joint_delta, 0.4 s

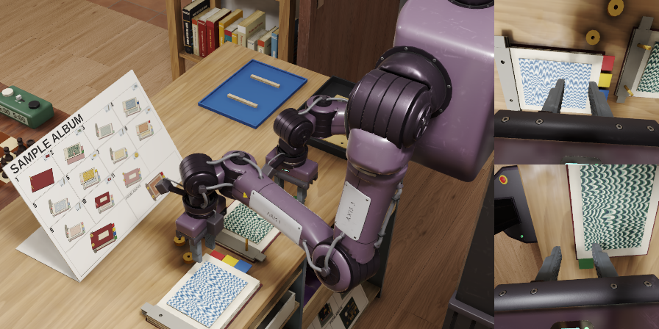R joints -1 -2 -28 93 -41 -93 -21, 362 -3 72, 0 0 -100, 100 0 0, 45. L joints 0 10 -14 97 62 -101 133, 417 253 98, -1 0 -100, 0 -100 0, 35. Torso joints 927. Base. Camera -227 1034 1204, 43 -63 -65, -83 -56 0

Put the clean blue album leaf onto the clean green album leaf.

R503499495496502499503500 L499497508499499502493500 B500520500
